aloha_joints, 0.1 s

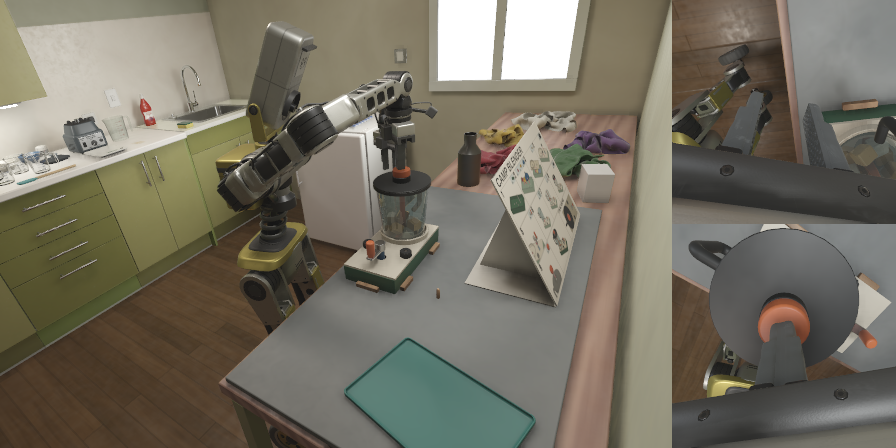R joints 124 12 -98 80 -58 95 38, 426 -10 1219, 0 0 -100, 48 -88 0, 0. L joints 117 56 -98 121 -70 94 -61, 351 204 1129, 0 0 -100, 80 -60 0, 39. Torso joints 475. Base. Camera 620 -995 1589, -34 82 -47, 94 32 -12
[2.037, 0.973, -1.711, 2.120, -1.215, 1.648, -1.068, 0.35, 2.158, 0.214, -1.712, 1.391, -1.008, 1.663, 0.659, 0.00, 0.475, 0.000, 0.000, 0.000]

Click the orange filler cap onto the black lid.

[2.036, 0.972, -1.711, 2.117, -1.215, 1.648, -1.070, 0.35, 2.149, 0.215, -1.718, 1.401, -1.015, 1.652, 0.662, 0.00, 0.474, 0.000, 0.000, 0.000]
